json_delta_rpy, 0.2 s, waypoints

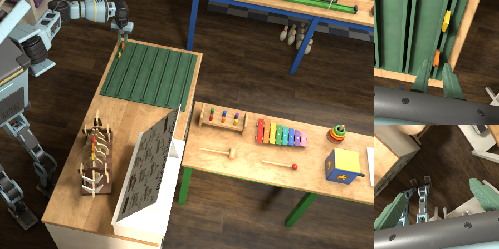R 433 -345 374, 0 0 -100, 0 -100 0, 110. L 7 792 74, -1 0 -100, -87 -50 0, 22. Base. Camera 1212 -321 1567, -31 50 -81, 77 64 9

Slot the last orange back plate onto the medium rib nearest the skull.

{"right": {"position": {"x": 0.1, "y": 0.0, "z": 0.0}}, "left": {"position": {"x": 0.2, "y": 0.1, "z": -14.1}, "rotation": {"roll": 0.4, "pitch": -0.2, "yaw": 0.0}}, "base": {"forward": -0.1, "left": 0.1, "turn_left": 0.0}}
